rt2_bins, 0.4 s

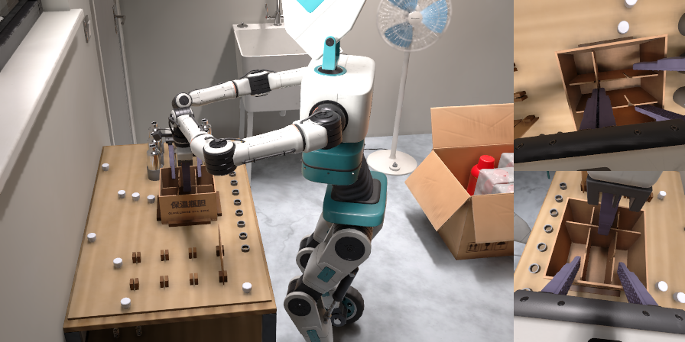R 536 94 107, -21 55 -81, 94 35 0, 78. L 504 175 113, 0 0 -100, 35 -94 0, 2. Base. Camera -96 1693 1145, 20 -83 -51, -97 -23 0

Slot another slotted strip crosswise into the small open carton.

0 128 128 128 128 128 128 100 128 128 128 128 127 128 216 128 128 128
